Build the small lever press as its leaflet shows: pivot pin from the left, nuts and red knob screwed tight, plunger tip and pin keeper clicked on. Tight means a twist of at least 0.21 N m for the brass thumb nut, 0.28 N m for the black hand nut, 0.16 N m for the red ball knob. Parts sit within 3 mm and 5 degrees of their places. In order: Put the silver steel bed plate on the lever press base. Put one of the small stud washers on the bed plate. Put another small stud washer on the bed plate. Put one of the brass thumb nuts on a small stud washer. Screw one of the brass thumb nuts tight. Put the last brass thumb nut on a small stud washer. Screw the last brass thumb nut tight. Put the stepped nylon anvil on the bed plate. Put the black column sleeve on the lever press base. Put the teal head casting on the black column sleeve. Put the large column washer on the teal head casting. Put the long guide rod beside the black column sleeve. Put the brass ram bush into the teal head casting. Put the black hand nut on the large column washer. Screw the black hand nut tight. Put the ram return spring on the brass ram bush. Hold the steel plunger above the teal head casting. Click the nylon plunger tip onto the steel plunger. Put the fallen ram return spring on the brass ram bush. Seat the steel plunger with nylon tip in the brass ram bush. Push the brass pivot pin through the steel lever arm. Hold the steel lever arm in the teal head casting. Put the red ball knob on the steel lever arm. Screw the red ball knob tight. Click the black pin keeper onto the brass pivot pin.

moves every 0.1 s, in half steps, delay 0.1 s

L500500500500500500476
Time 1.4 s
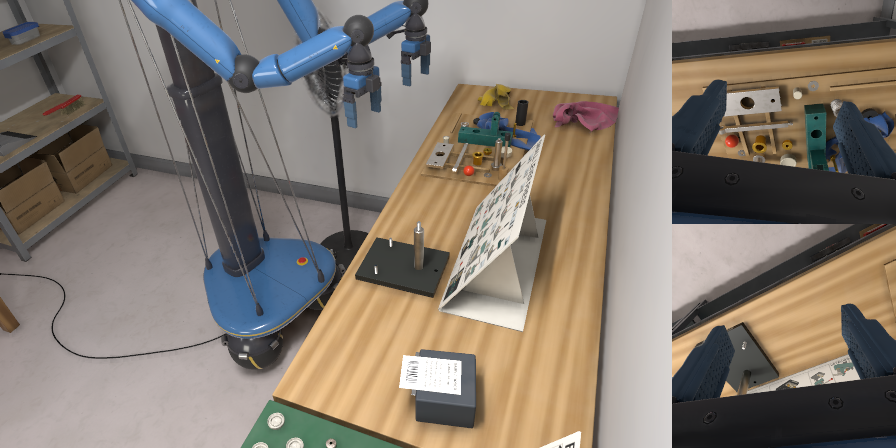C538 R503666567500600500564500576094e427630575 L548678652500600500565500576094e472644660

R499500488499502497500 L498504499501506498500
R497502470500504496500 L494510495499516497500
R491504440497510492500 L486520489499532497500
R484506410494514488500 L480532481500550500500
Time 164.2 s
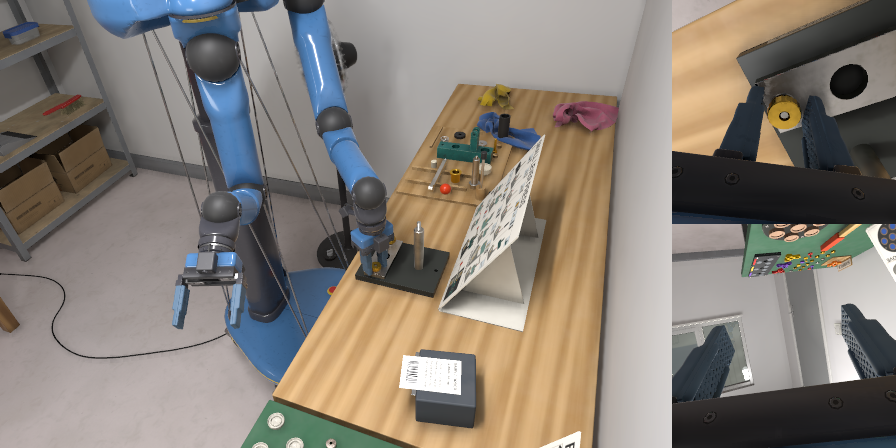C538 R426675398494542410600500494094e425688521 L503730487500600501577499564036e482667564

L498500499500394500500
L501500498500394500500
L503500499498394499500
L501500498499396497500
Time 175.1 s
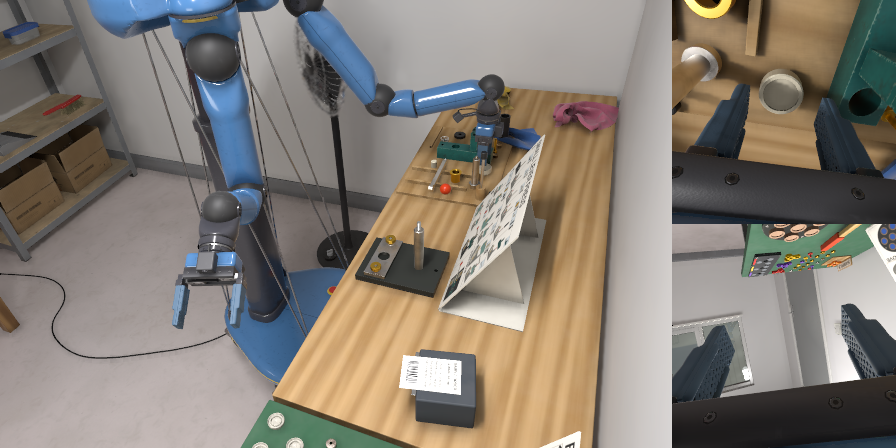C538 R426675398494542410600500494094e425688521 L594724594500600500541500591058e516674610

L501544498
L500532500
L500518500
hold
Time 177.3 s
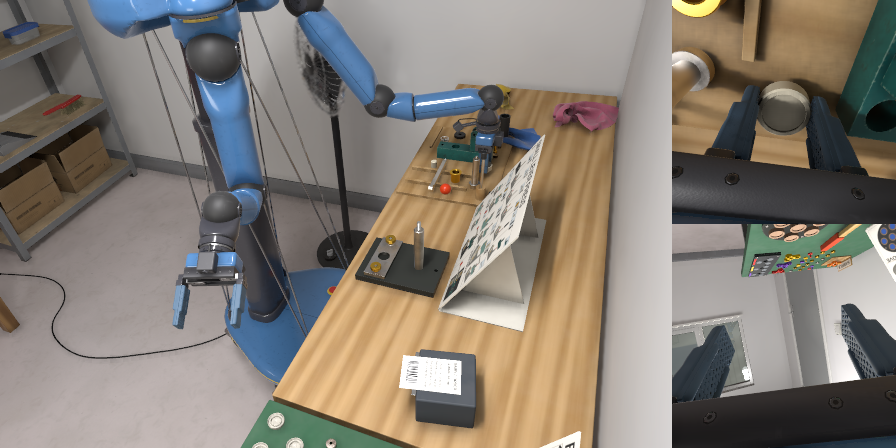C538 R426675398494542410600500494094e425688521 L594729594502600500541500591043e515674610

L478406472495500487500
L468402460494500484500
L455416445493500483500
L443436430492500485500
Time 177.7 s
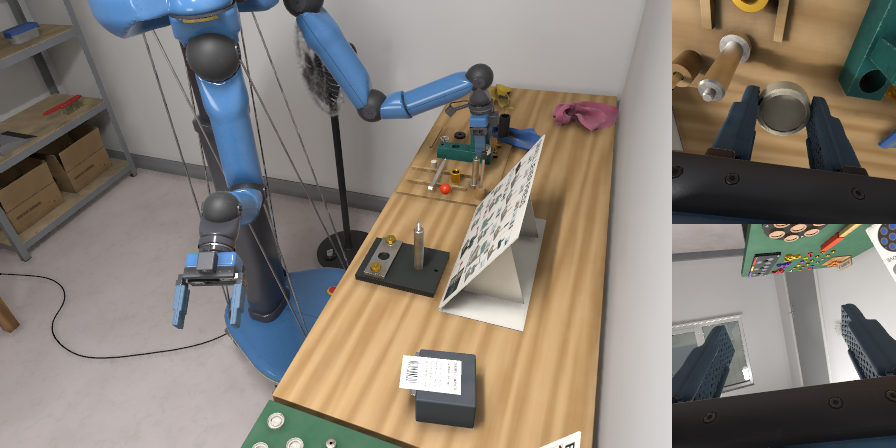C538 R426675398494542410600500494094e425688521 L590710588514599497541497591043e509678609

L430468419491500491500
L422494413491500496500
L417512411494500504500
L415520410496500509500
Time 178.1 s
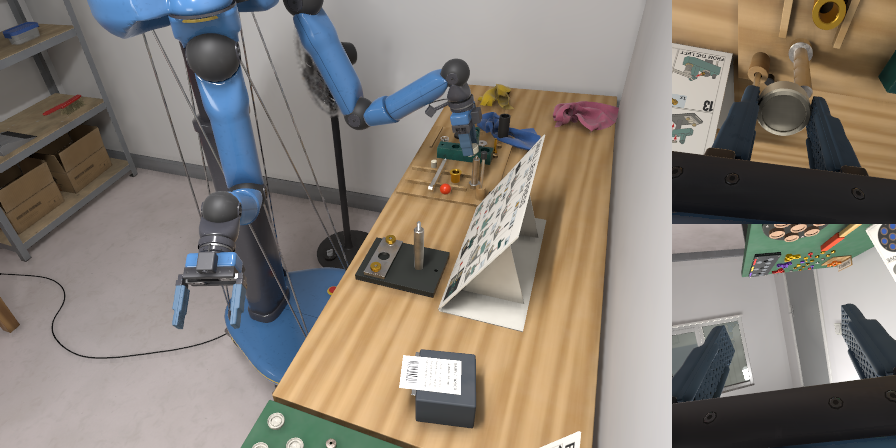C538 R426675398494542410600500493094e425688521 L576701571522597491541500591043e499682606

L415524410499502511500
L413524409501502512500
L413524409499500511500
L415524410499500511500
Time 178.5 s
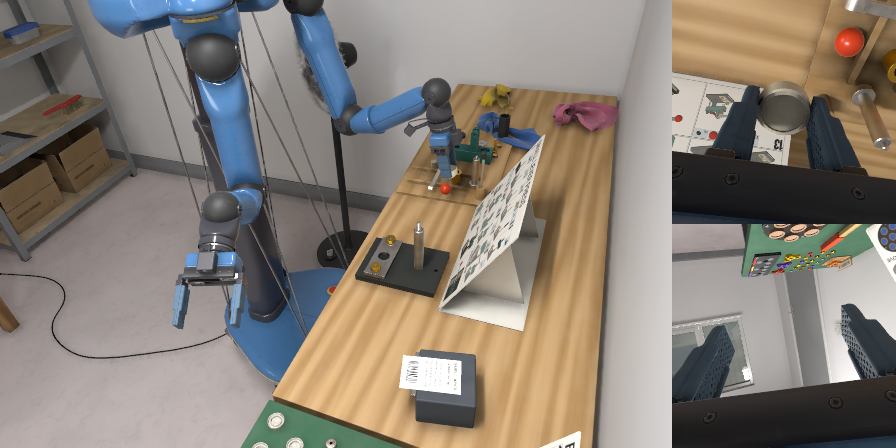C538 R426675398494542410600500493094e425688521 L557706550515598490541503591043e492683601

L415524410504500511500
L415522410506500512500
L414524412507500512500
L414524412510500512500
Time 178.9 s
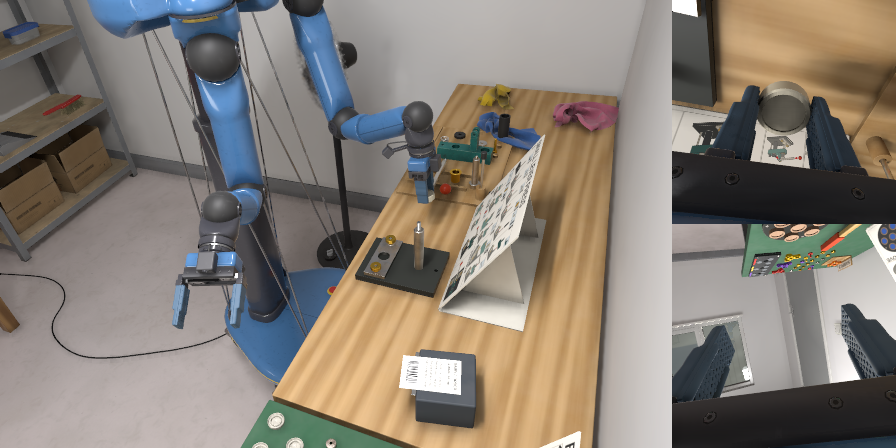C538 R426675398494542410600500493094e425688521 L538712530507599493540504591043e488682594

L414522412511500510500
L416522412508500506500
L423530420503500504500
L434536430
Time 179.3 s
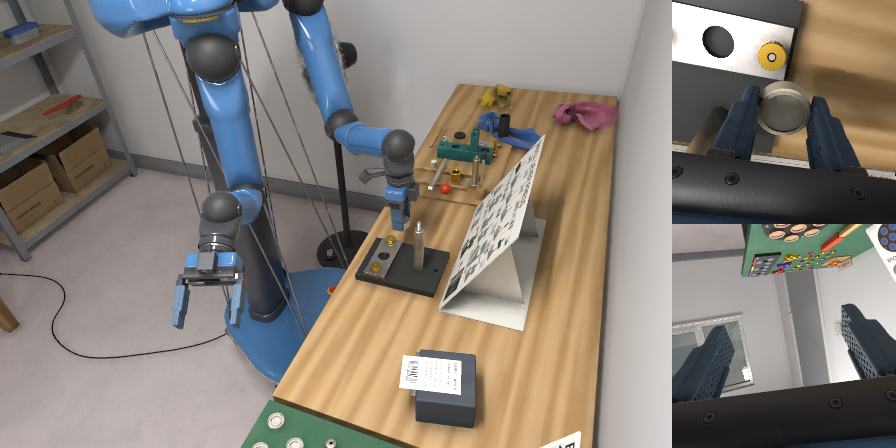C538 R426675398494542410600500493094e425688521 L520717511501600501540499592043e486677581

L455534451
L474528472
L488516488
L497504496
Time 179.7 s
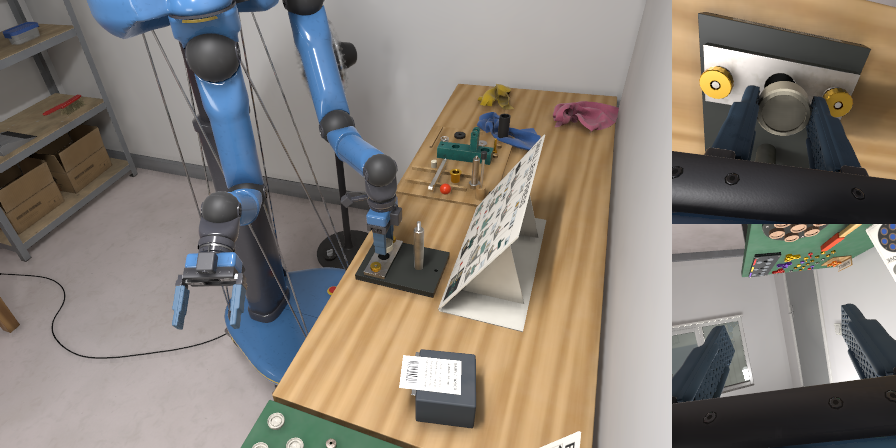C538 R426675398494542410600500494094e425688521 L509724500500600501540499592043e484674574

hold
L500500500
hold
L500504500
L499510502
